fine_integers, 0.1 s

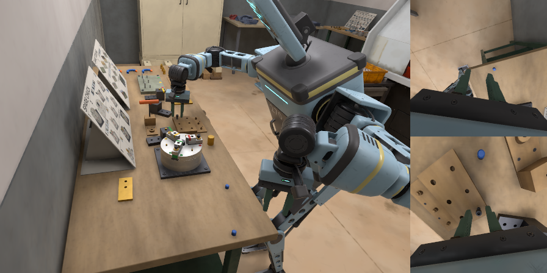R 467 -346 42, 1 0 -100, 96 -29 1, 31. L 383 428 182, 0 0 -100, 87 -49 0, 36. Base. Camera 714 813 661, -28 -80 -53, -96 28 8
46744,-34552,4184,25163,18709,28,3125,38293,42800,18217,-27152,-15792,85,3595,0,0,0

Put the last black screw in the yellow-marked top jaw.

46743,-34560,4155,25171,18696,24,925,38298,42801,18213,-27151,-15793,85,3595,0,1,0
